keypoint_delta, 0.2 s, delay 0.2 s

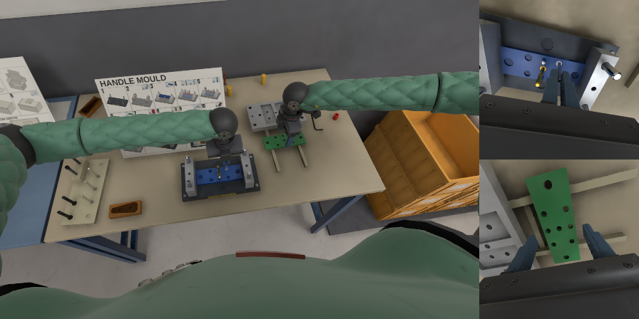R 176 746 536, 0 100 1, 19 1 -98, 74. L -48 714 404, 0 100 1, 99 0 15, 6. Base. Head -9 60. Camera 1655, 0 87 50, 100 0 0

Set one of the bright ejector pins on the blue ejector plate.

R500500500 L500501501515501501484501496 B500500500 E500500
